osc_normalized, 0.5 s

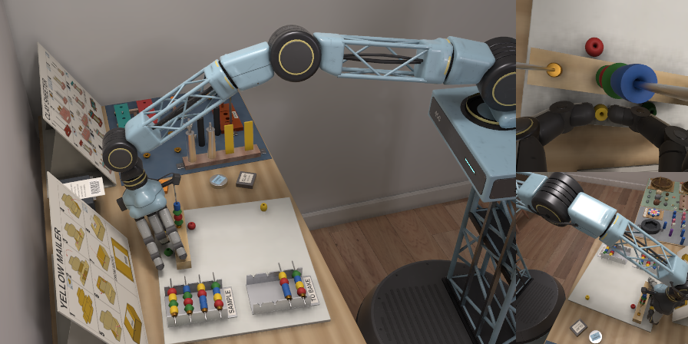R 890 -4 20, -28 10 -95, -14 98 14, 14, tips 0 -20 158, 30 124 157, 0 17 161, -30 121 160. Camera 841 1237 1228, -12 -76 -63, -99 16 0

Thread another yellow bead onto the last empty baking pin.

[0.002, 0.000, 0.019, 0.000, 0.000, 0.000, 1.00, 0.000, 0.008, -0.012, 0.000, -0.055, 0.042, 0.000, -0.027, -0.017, 0.000, -0.076, 0.066]
